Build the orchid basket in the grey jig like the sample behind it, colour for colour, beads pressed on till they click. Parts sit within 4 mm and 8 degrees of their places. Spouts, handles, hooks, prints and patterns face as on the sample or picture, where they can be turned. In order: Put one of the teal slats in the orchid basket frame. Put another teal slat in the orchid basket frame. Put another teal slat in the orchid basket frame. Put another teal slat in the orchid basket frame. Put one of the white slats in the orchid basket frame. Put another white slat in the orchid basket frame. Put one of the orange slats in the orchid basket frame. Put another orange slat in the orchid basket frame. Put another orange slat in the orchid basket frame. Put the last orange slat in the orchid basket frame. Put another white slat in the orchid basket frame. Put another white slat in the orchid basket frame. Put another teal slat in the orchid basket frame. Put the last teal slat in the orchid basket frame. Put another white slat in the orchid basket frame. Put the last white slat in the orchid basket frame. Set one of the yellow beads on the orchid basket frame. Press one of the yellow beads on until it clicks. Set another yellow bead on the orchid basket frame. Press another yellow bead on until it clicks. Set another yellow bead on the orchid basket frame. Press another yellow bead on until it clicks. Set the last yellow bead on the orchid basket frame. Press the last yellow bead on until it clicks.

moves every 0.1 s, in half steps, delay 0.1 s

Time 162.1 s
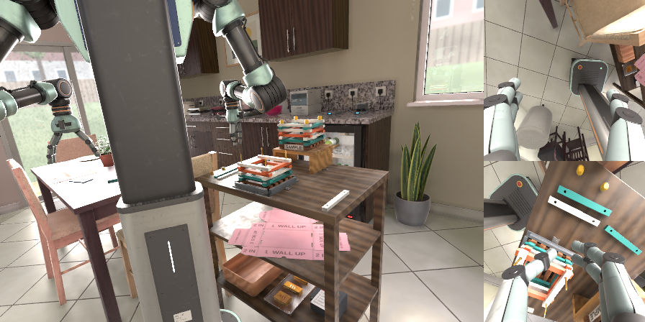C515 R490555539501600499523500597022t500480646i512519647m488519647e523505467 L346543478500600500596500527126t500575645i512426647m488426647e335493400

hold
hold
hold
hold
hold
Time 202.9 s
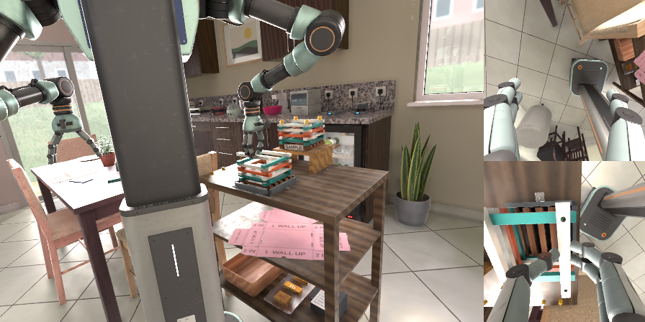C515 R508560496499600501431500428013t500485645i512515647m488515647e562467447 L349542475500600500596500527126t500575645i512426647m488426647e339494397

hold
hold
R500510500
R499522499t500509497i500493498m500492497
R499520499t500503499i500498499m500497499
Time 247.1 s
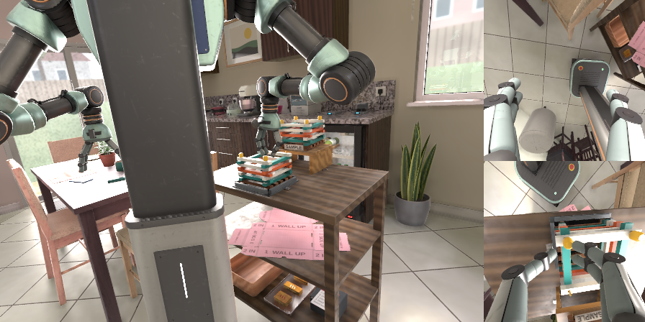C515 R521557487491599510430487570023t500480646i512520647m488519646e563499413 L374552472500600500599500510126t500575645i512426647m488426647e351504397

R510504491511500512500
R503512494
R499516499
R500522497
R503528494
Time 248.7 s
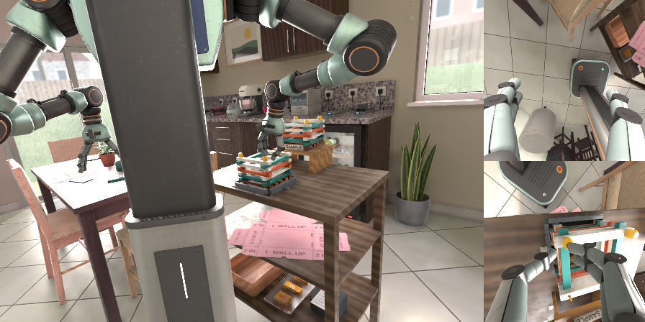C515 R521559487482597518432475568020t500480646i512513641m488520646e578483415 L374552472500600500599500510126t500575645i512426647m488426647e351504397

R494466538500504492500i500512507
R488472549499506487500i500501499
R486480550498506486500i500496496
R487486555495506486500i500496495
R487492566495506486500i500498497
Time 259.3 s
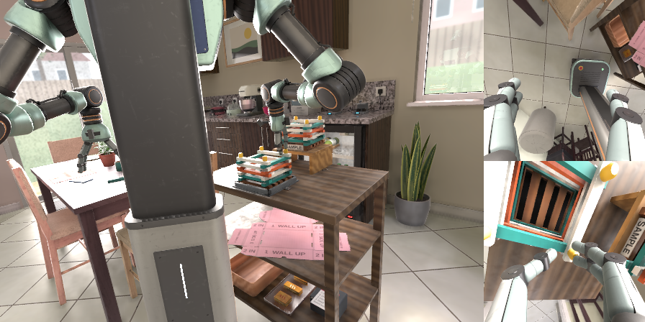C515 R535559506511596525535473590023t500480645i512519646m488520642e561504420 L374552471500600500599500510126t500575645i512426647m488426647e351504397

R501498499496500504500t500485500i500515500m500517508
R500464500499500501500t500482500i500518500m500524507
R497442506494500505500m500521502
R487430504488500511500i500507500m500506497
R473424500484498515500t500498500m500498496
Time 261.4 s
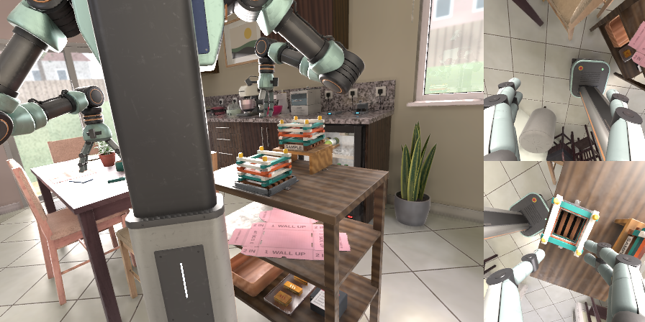C515 R521523506489599500536504593060t500461645i512538647m488538647e573494448 L374552472500600500599500510126t500575645i512426647m488426647e351504397

hold
hold
hold
hold
hold
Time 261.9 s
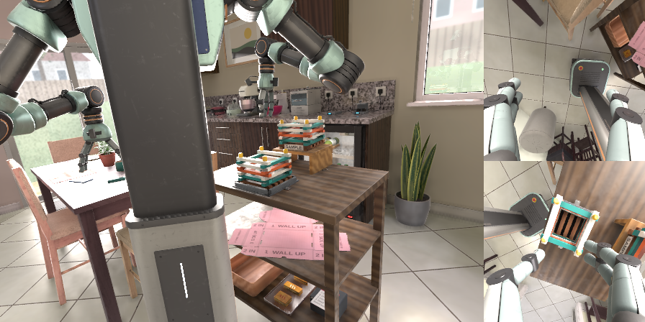C515 R521523506489599500536504593060t500461645i512538647m488538647e573494448 L374552472500600500599500510126t500575645i512426647m488426647e351504397

hold
hold
hold
hold
hold
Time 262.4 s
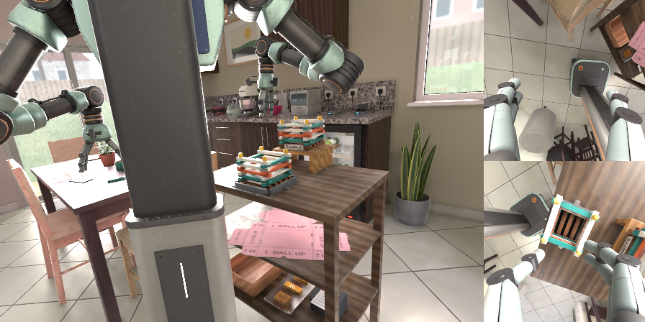C515 R521523506489599500536504593060t500461645i512538647m488538647e573494448 L374552472500600500599500510126t500575645i512426647m488426647e351504397

done
